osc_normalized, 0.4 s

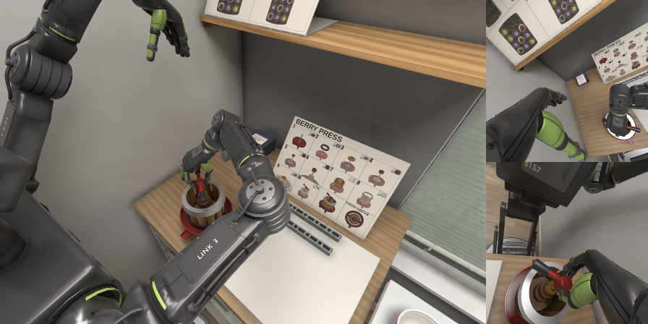R 436 5 1076, 0 0 -100, -77 64 0, 21, tips 16 27 124, 24 62 125, 6 64 125, -10 42 56, -22 41 51. L 499 93 1440, -22 -3 -97, -97 -9 23, 96, tips 15 12 123, 21 -106 124, 4 -106 125, -13 -107 122, -28 -104 102. Base. Camera 107 -417 1651, 58 43 -69, 58 -81 -2

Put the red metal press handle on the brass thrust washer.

[-0.001, -0.002, -0.064, 0.000, 0.000, 0.000, 0.86, 0.000, 0.000, 0.000, 0.000, 0.000, 0.000, 0.000, 0.000, 0.000, 0.000, 0.000, 0.000, 0.000, 0.000, 0.000, 0.000, -0.002, 0.000, 0.000, 0.000, 0.000, -1.00, 0.000, 0.000, 0.000, 0.000, 0.000, 0.000, 0.000, 0.000, 0.000, 0.000, 0.000, 0.000, 0.000, 0.000, 0.000, 0.000, 0.000, 0.000]
